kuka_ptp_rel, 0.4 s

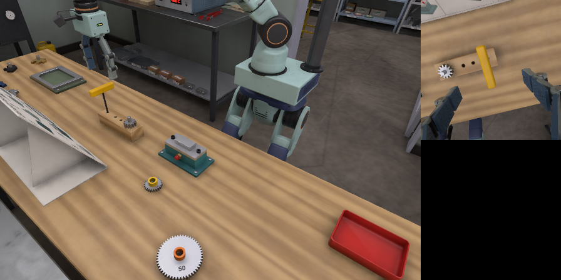R joints 50 42 24 67 -17 75 -27, 519 -354 200, 0 0 -100, 0 -100 0, 105. Torso joints 370. Base. Camera 964 439 596, -62 -47 -63, -62 78 3

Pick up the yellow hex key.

PTP_REL {A1 -0.23, A2 0.49, A3 -0.52, A4 1.83, A5 -0.38, A6 -2.23, A7 0.50}
GRIP(50.5)
